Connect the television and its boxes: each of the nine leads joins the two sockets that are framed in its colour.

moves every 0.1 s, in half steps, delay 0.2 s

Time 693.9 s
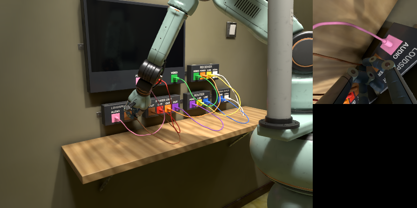C513 R474568499468581548455442568014t500528602i508497641m492498641e540444457

R505502508
R503502508
R496502504
R494502503
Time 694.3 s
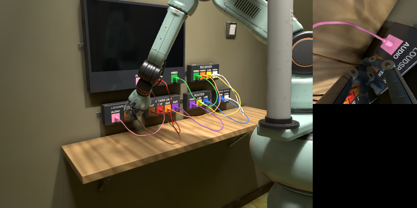C513 R474568499468581548455442567014t500528602i508497640m492499642e540444458

R494502505
R496500504
Ri486504494
hold
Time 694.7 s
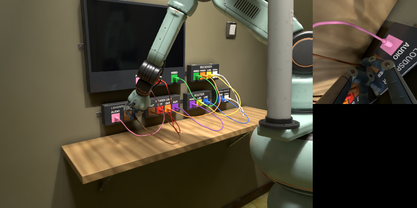C513 R474568499468581548455442568014t500528602i508496640m492498641e539445458

hold
R491502509504500504500
R483502514507500505500
R480500518509500505500
R480500522511500507500
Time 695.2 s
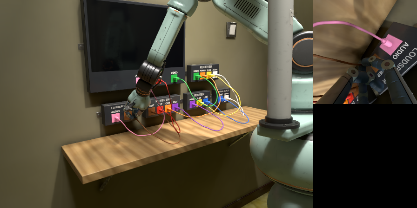C513 R473568500467581549455441567015t500528602i508495639m492497641e539445458

R480500524511500507500m518503492
R480500526509500507500m518504491
R477502530509500507500
R477502534511500507500
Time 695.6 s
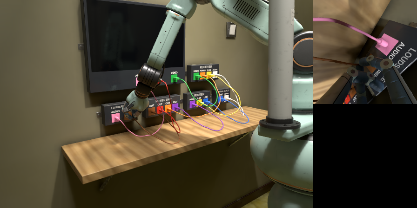C513 R471568502464576554457435563020t500528602i508489636m492490638e538447458

R479502532
R483504528
R493506515
R504508500
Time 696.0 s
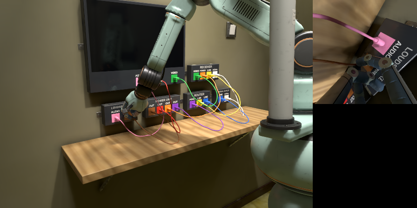C513 R469567503461572557459431560027t500528602i508484632m491484634e537448458

R511508487
R514506481
R511504487502500502500
Ri484502493m518498488
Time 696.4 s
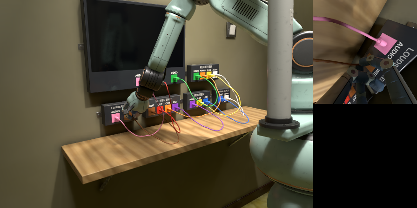C513 R471568501461572558460430560018t500528602i508492637m492492638e537448456

Ri483499491m519495486
hold
R502500498i505504502m496503501
Ri510506499m490506499
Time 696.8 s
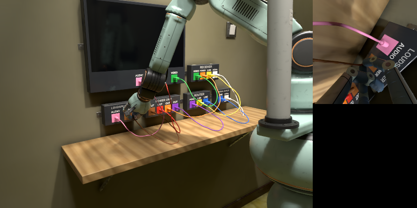C513 R472568500460571558461430559014t500528602i508498640m493499641e536447456

Ri510506499m490506499
Ri511506499m489507500
Ri509508504m490508504
Ri504507506m496506506
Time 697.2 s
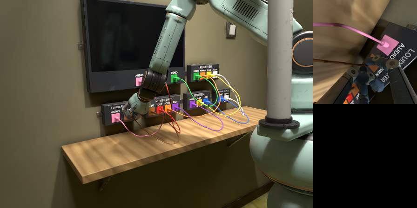C513 R473568499460571558461430559023t500528602i515503640m486503640e536447455

Ri499504505
Ri497502503m502502503
hold
hold
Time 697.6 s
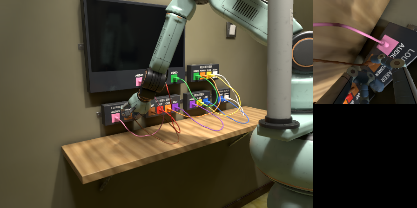C513 R472568499460571558461429559036t500528602i522511645m478511646e536447455

Rm501500500
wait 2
R510488483
R522476462
R526462443
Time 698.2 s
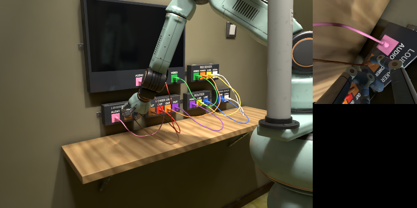C513 R472568499460571558461429559034t500528602i520511646m480511647e536447455

R525452433
R519448432498500498500
R515444428
R519446428
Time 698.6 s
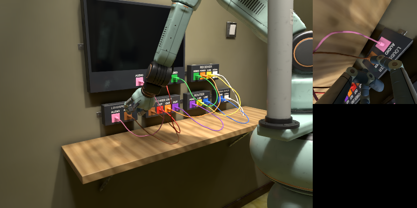C513 R478561488460571558461429559033t500528602i520511646m480511647e541439448

R525452429
R533456428500502498500
R535462430
R529468445
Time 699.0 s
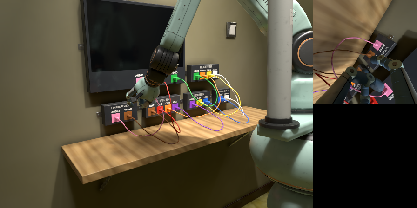C513 R482549472460571558460430559033t500528602i520511646m480511647e550429439

R518474460
R506486481498500498500
hold
hold
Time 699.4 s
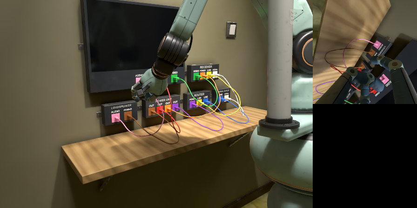C513 R489542460461572558460430560033t500528602i520511646m480511647e557423433

hold
hold
hold
hold
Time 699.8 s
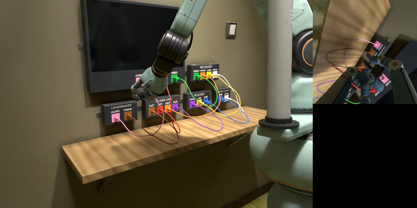C513 R488541459462573557460431560033t500528602i520511646m480511647e558423433

hold
hold
hold
hold
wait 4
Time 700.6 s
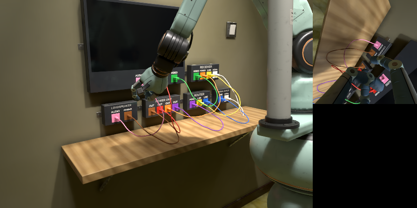C513 R488541459462573557460431560033t500528602i520511646m480511647e558423433

hold
hold
hold
hold
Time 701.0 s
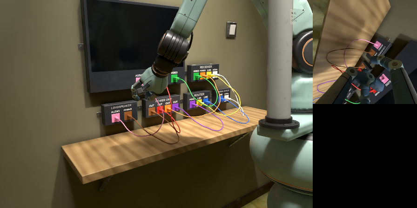C513 R488541459462573557460431560033t500528602i520511646m480511647e558423433

done
